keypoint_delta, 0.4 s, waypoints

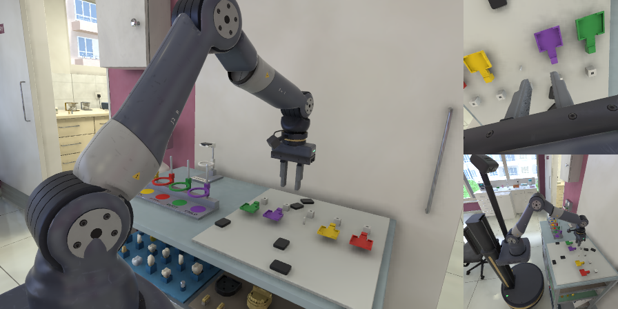R 178 261 741, 3 100 6, -84 0 55, 31. Base. Camera 383, 1 24 97, 100 -4 0

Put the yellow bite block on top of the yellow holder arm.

R609555449499499492499500492
